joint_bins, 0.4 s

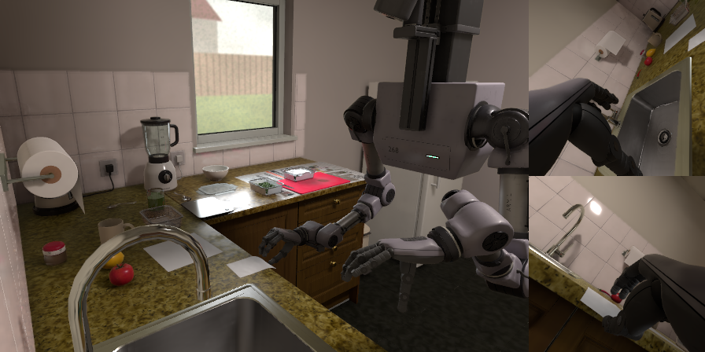R joints -32 2 106 3 19 -2, 394 -279 7, 83 0 -56, 56 0 83, 36, tips 15 23 124, 23 73 125, 5 74 125, -11 40 66, -27 38 59. L joints 5 11 134 40 -76 -37, 498 195 184, 51 -12 -85, -53 74 -42, 96, tips 15 12 123, 26 -105 124, 5 -106 125, -16 -106 122, -40 -102 103. Torso joints 540. Base. Camera 1010 537 570, -57 -78 -27, -81 59 0

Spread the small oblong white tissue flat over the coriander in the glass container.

140 126 91 125 189 130 96 128 123 129 128 130 128 128 129 128 128 128 129 128 128 129 128 128 128 128 128 128 255 128 128 128 128 128 128 128 128 128 128 128 128 128 128 128 128 128 128 128
